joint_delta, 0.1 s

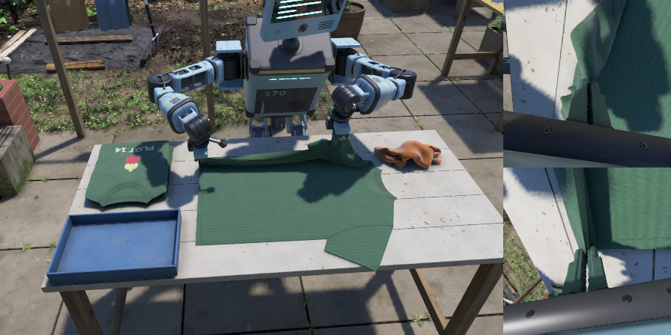R joints 129 56 -96 90 -73 108 -54, 477 -367 861, -41 0 -91, 91 0 -41, 5. L joints 132 27 -86 89 109 -104 -26, 505 119 930, -22 0 -98, 98 -1 -22, 3. Torso joints 306. Base. Camera 1715 -284 1798, -78 6 -63, 8 100 0

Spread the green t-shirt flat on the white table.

R500500500500500500500501 L500500500500500500500497 B500500500
